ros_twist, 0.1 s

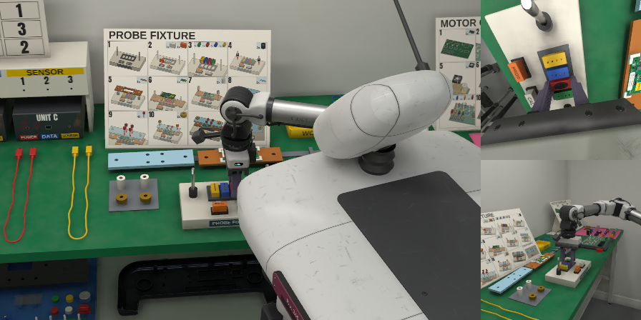R 700 8 51, 0 0 -100, 97 -25 0, 35. Camera -642 568 1205, 74 -32 -60, -37 -93 3

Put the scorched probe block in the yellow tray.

twist: {linear: {x: -0.001, y: 0.001, z: 0.011}, angular: {x: 0.00, y: 0.00, z: 0.00}}
gripper: {position: 0.001}
